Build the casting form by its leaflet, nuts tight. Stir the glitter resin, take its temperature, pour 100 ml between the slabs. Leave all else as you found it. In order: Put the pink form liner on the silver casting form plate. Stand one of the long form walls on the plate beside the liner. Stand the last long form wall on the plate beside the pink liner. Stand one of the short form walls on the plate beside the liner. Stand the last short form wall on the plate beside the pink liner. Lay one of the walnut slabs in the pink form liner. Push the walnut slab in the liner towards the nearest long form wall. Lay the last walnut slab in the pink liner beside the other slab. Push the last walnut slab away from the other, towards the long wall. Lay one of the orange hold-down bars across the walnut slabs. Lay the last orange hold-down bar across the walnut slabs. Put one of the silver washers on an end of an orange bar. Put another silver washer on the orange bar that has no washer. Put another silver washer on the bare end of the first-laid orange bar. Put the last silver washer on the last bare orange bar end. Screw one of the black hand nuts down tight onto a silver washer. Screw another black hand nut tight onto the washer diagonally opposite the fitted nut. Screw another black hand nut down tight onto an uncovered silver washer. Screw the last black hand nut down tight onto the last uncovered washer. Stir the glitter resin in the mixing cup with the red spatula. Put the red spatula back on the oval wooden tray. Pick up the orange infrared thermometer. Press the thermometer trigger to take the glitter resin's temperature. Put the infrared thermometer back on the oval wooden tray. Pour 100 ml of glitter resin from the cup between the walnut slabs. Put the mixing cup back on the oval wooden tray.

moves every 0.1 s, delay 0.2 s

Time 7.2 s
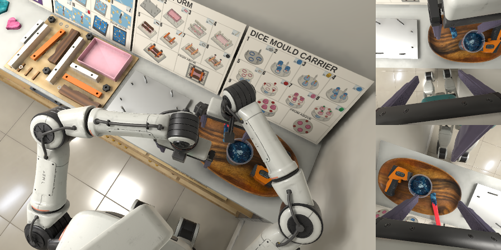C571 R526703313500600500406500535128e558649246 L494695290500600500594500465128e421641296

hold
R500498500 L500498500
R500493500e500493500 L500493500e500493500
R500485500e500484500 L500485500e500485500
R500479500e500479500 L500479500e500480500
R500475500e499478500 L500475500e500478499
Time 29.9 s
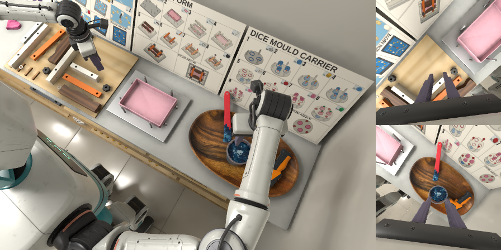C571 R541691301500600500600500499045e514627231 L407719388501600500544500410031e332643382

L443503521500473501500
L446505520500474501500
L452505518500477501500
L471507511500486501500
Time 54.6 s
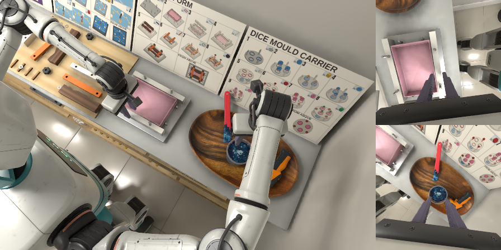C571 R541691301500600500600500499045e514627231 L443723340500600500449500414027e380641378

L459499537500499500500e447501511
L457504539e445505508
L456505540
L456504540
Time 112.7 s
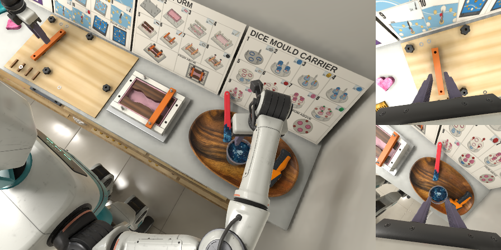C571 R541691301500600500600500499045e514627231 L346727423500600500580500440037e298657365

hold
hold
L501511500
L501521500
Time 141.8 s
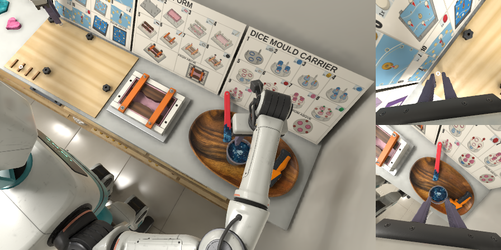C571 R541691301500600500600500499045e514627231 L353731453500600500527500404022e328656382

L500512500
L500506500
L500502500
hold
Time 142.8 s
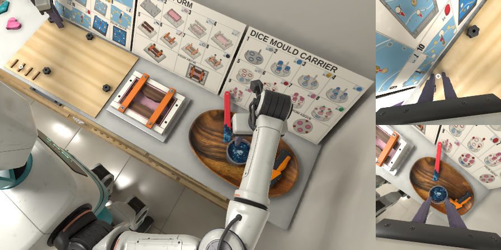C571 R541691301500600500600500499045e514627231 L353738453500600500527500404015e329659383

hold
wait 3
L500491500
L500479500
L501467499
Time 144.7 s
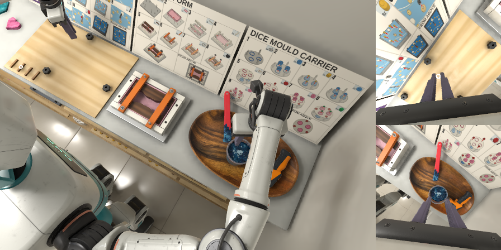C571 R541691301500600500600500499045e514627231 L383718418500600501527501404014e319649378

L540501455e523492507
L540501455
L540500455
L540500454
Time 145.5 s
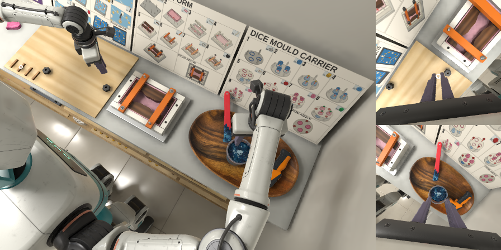C571 R541691301500600500600500499045e514627231 L418718378499600501527501404014e344642384

L539500455e548494493
L539500455e550496489
L540500455e550497485
L540500456e550498481
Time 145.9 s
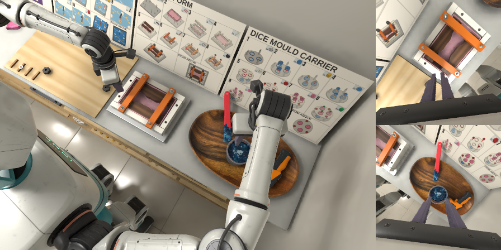C571 R541691301500600500600500499045e514627231 L435718358499600501527501404014e365639382

L539500456e548500478
L537501458e544501476
L533504463e538503476
L520507477
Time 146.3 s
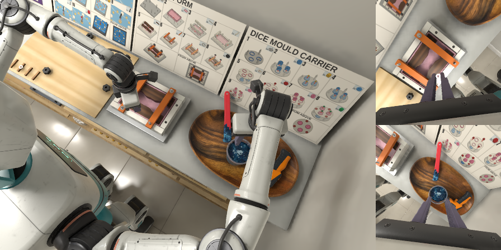C571 R541691301500600500600500499045e514627231 L452718339499600500527501404014e387638373

L507508492
L501505500
hold
hold
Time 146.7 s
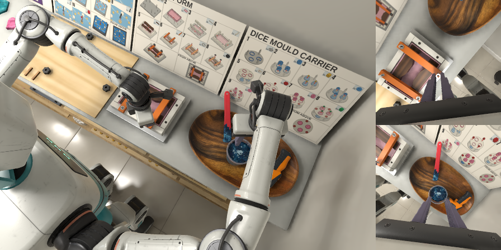C571 R541691301500600500600500499045e514627231 L462720328500600500527501404014e398640366

hold
L499501501
L499502501
L500504500
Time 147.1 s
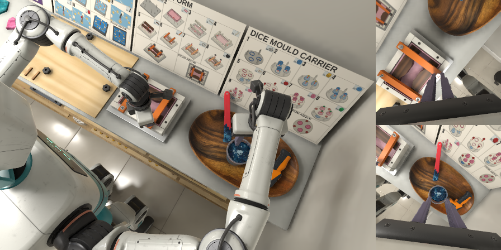C571 R541691301500600500600500499045e514627231 L462721328500600500527500404014e398640366

L500505500
L500504500
hold
hold
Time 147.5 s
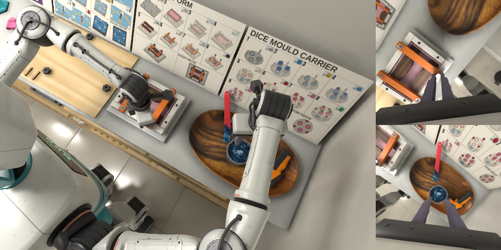C571 R541691301500600500600500499045e514627231 L461722328500600500527500404014e398641367

hold
L500502500
L500505500
L500506500
L500505500
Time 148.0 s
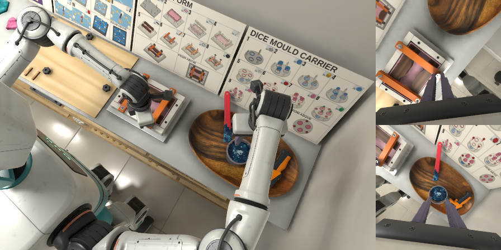C571 R541691301500600500600500499045e514627231 L461723328500600500527500404014e398641367

L500503500
hold
hold
L500500500500500500510
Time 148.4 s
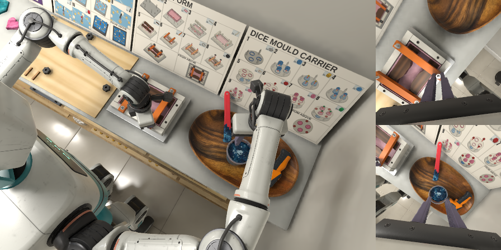C571 R541691301500600500600500499045e514627231 L461725328500600500527500404014e399642367

L500500500500500500508
hold
hold
L500498500
L500489500
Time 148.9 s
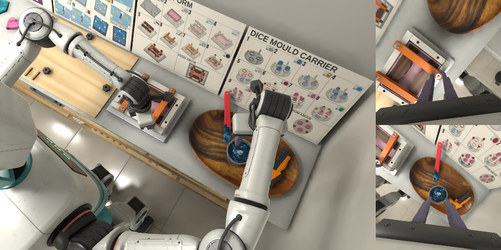C571 R541691301500600500600500499045e514627231 L461725328500600500527500404024e399642367

L498481501
L484480509500497500500
L467485518500495500500e467486518
L455492525500493500500e455488523
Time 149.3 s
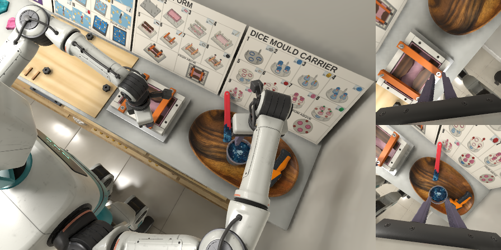C571 R541691301500600500600500499045e514627231 L460720329500600500527500404022e398640367

L449499528500491501500e449495524
L446502529500491501500e444499522
L445503530500491501500e441501518
L446502529500491501500e438503514
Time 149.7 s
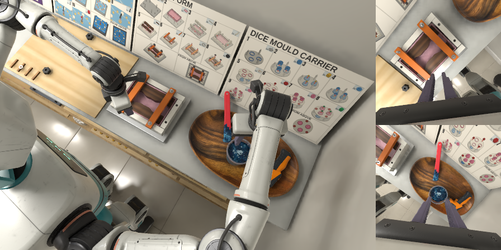C571 R541691301500600500600500499045e514627231 L440717340501600500538500408022e380636376

L446503529500491501500e438506508
L446503530500491501500e435510503
L445503530500491502500e435511497
L446502530500491501500
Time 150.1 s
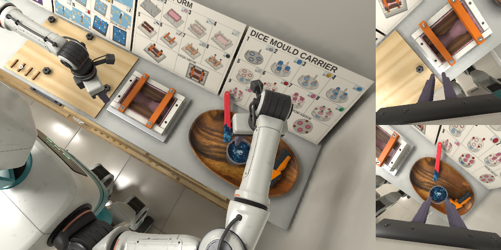C571 R541691301500600500600500499045e514627231 L417718353501600500550500414022e352637383

L446502529500491501500
L445502529500491502500
L444502529500492502500
L443503527500492501500
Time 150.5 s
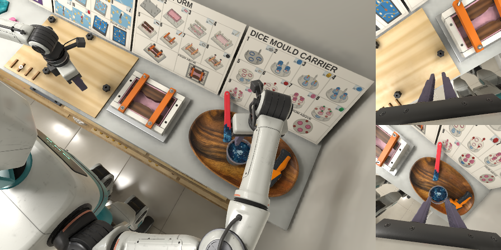C571 R541691301500600500600500499045e514627231 L394719365501600500562499421022e322644379

L443503525501491501500
L443502523501491501500
L442502523501491502500
L441502523500491502500e472528461
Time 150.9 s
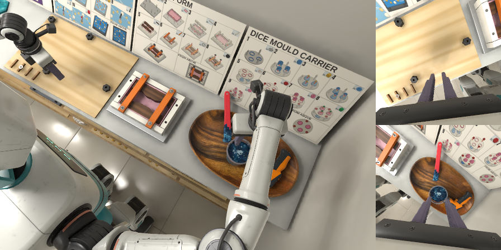C571 R541691301500600500600500499045e514627231 L370719377501600500571499430022e298657365

L441502522500491502500
L442503522500491501500
L442504522500491501500e486509470
L444506521500491502500e487498474
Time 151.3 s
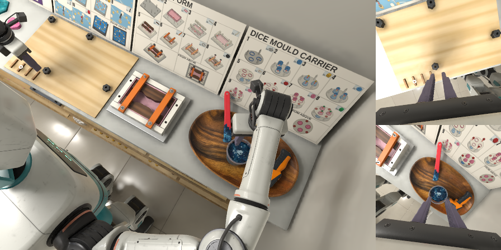C571 R541691301500600500600500499045e514626231 L345720386501600500580499440022e284669347

L449510519501492502500e491495480
L467518513
L486524506
L496517502500499501500
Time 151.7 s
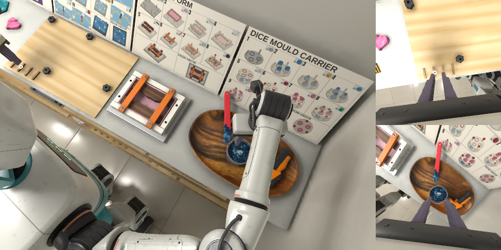C571 R541691301500600500600500499045e514627231 L323724395501600500587499450022e279670336

L499506500500499501500
hold
L499500500
L499501500
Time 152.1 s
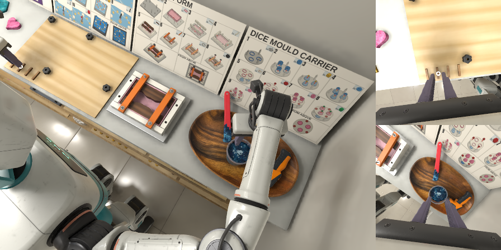C571 R541691301500600500600500499045e514627231 L321730395500600500587500451022e278670334

L500509500
L501516500
L501516500
L500512500
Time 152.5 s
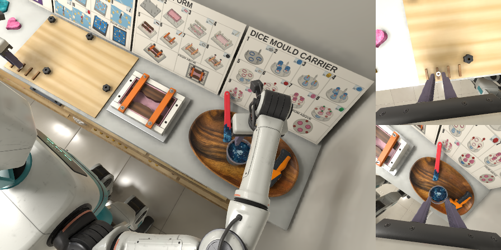C571 R541691301500600500600500499045e514627231 L321732395500600500587500451022e278670334

L500506500
hold
hold
L500500500500500500490
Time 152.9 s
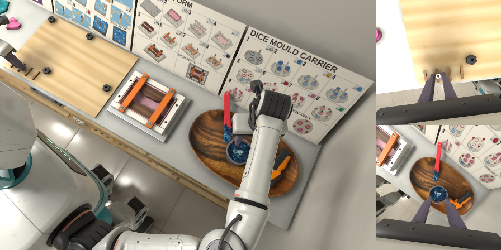C571 R541691301500600500600500499045e514627231 L321736395500600500587500451022e278669334

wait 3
L500500500500500500496
hold
hold
L500491500e500505499
L500480500
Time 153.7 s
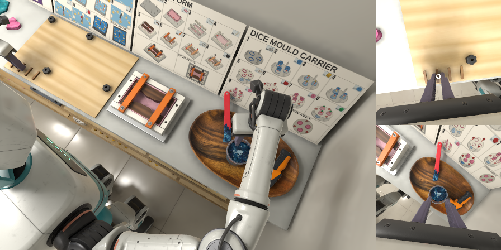C571 R541691301500600500600500499045e514627231 L321736395500600500587500451015e278669334

L501469500
L505463499
L520468497
L537477496
